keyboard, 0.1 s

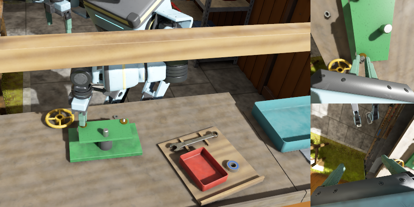R -335 725 1349, 0 100 0, 78 0 -63, 110. L -179 879 953, -1 100 -1, -8 -1 -100, 16. Base. Camera 1848, 6 63 77, 100 -10 0

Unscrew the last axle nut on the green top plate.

L> z11
